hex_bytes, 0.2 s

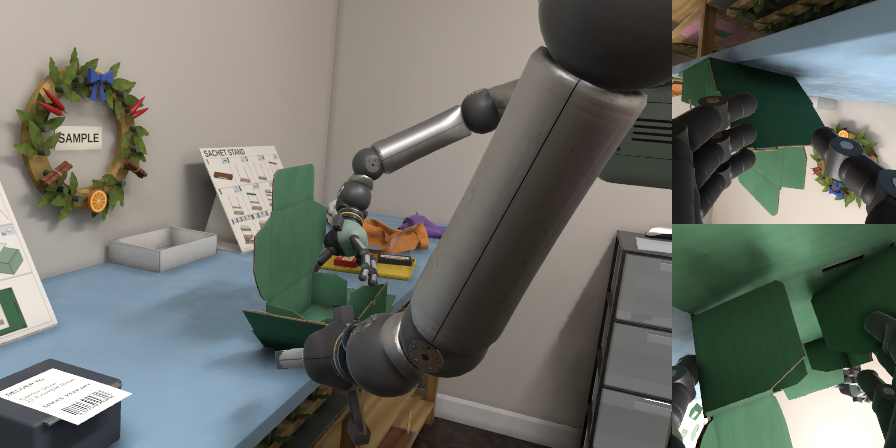R 30 331 1149, -11 64 -76, 91 -25 -34, 123, tips 0 -67 145, 23 63 147, 0 73 143, -23 62 147. L 2 310 734, -27 40 88, -95 5 -32, 39, tips 0 29 145, 23 -27 147, 0 -27 147, -23 -28 146. Base. Camera 391, 2 18 98, 100 -8 0

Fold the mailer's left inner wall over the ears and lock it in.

80080080080080080025B8008008008008008008008008008008008007EA8A086F8218F04B6B16800800800800800800800800800800800800800800800
